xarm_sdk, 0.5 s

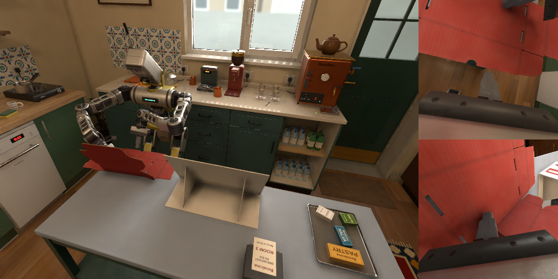R 523 -8 46, 5 67 -74, 9 73 67, 0. L 330 -8 45, 51 -6 -86, 6 -99 10, 0. Base. Camera 1271 668 800, -82 -18 -54, -23 97 3
right.set_servo_cartesian([522.9, -8.2, 46.0, 137.7, -1.2, 174.3])
right.set_gripper_position(0)
left.set_servo_cartesian([330.0, -7.6, 45.0, 173.3, -30.5, 6.8])
left.set_gripper_position(0)
base.move(0.0, 0.0, 0.0)

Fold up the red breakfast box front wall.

right.set_servo_cartesian([522.0, -8.0, 32.5, 138.7, -1.6, 174.4])
left.set_servo_cartesian([353.2, -8.4, 24.4, 173.0, -29.9, 6.8])
base.move(-0.2, 0.1, 0.0)
